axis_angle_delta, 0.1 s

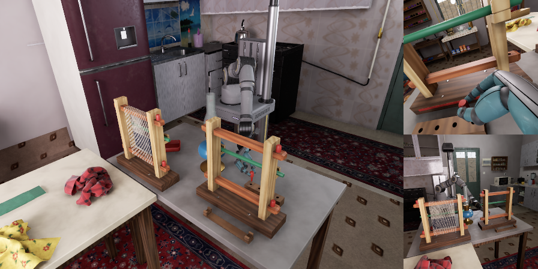R 526 447 886, 24 83 -50, 93 -34 -13, 5, tips 13 25 105, 13 49 106, 6 37 54. Base. Camera 1285 913 1532, -64 -61 -47, -67 74 -4

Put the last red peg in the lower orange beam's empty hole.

position: 0.1 0.0 0.6; gripper: 0.0; thumb: 0.2 1.3 -0.4; index: 0.3 -1.3 -0.5; middle: 0.0 0.0 0.0
